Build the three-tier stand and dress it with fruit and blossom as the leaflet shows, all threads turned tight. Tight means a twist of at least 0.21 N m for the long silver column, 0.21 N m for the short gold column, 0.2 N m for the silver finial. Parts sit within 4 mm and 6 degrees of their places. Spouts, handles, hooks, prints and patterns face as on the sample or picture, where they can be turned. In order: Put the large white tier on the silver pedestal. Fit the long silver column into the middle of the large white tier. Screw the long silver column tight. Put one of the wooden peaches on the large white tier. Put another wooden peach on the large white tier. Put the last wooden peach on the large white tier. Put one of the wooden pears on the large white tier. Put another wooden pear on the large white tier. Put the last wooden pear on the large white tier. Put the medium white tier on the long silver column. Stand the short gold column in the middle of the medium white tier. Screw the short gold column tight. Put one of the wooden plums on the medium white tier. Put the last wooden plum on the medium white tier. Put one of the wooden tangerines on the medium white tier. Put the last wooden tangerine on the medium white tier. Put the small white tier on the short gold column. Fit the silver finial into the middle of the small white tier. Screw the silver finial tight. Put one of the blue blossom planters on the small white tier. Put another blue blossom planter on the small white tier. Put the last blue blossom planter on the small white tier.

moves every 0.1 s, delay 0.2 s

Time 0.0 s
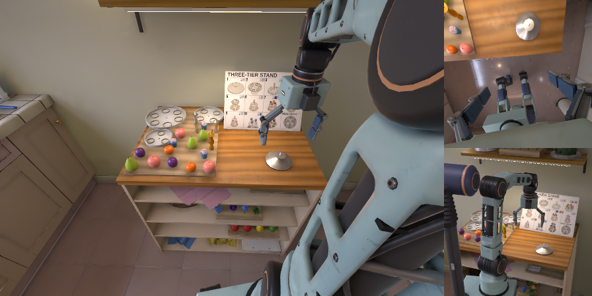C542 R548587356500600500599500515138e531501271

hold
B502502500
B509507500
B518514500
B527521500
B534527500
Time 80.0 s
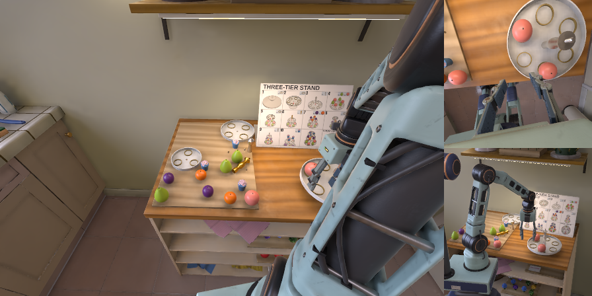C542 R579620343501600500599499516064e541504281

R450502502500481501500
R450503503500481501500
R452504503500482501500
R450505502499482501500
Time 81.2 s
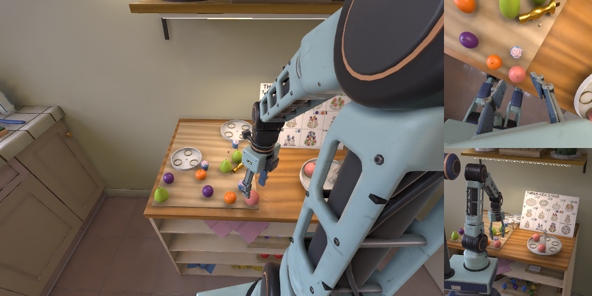C542 R528629346500600500576500565065e531502278

hold
R500504501
R499510501
R499517500
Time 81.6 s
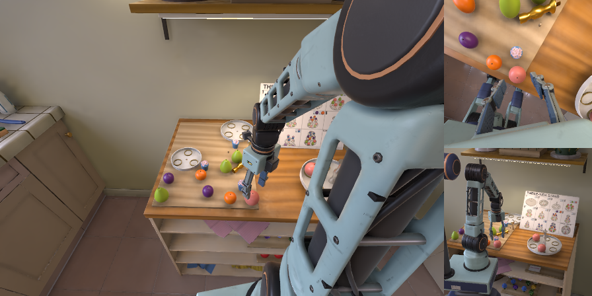C542 R528630346500600500576500565065e531503279

R499521499
R499522499
R499519500
R500512500
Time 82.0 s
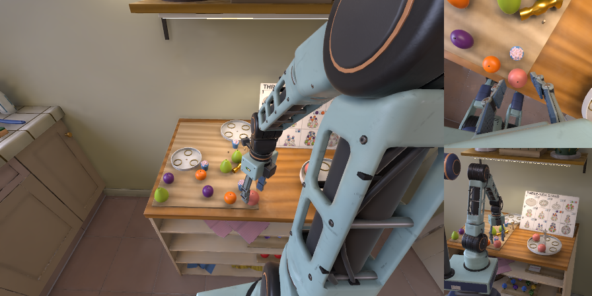C542 R528637346500600500576500565065e532504284

R500506500
hold
hold
R500500500500499500478
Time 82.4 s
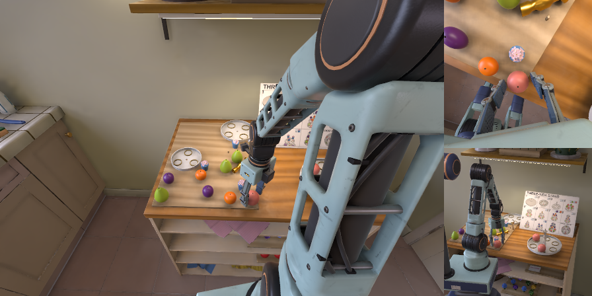C542 R528642346500600500576500565065e533505289

hold
R500500500500500500500
hold
hold
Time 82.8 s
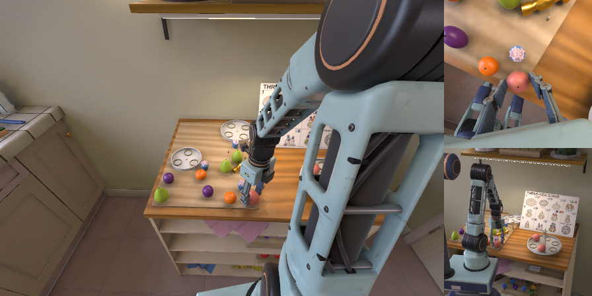C542 R528642346500600500575500566054e533505289

hold
R500500500500500500492
hold
hold
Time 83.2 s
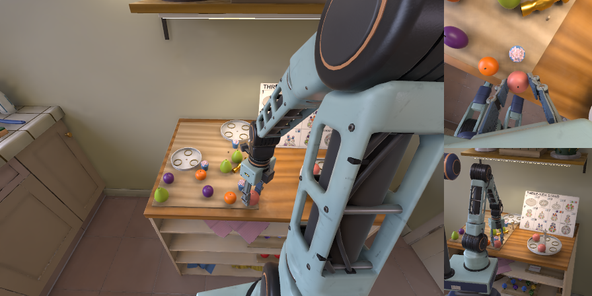C542 R528642346500600500576500566050e533505289

R500496500
R500491500
R500485500
R502481500
R507478503
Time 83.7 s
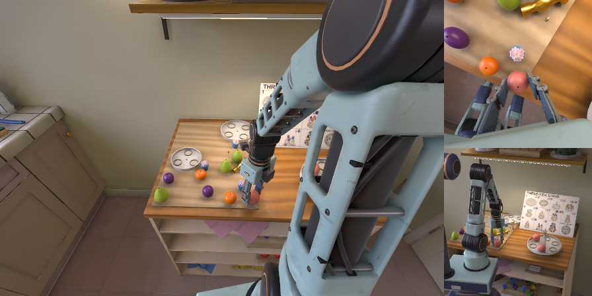C542 R528640346500600500575500566049e532505288

R514477507500501500500
R526477512500504500500
R536478516500507500500
R541478517500514500500
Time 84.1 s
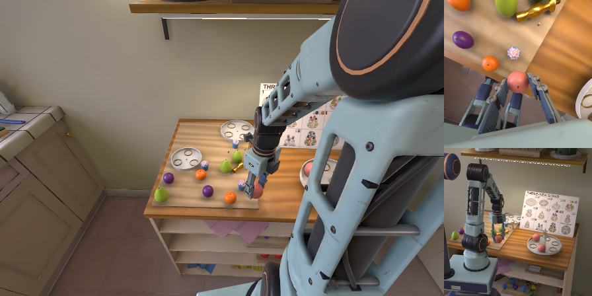C542 R531631347500600500576500565049e532503281

R544478518500522499500
R545478519500527499500
R545479519500529500500
R546480519500531500500
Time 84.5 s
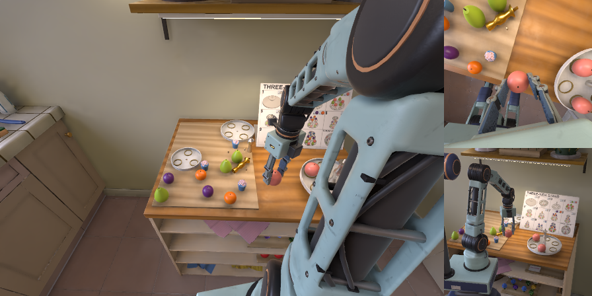C542 R545623353499600501585500552049e535503282

R546481519500531499500
R545481519500531499500
R545482519500531499500
R546483518500530499500
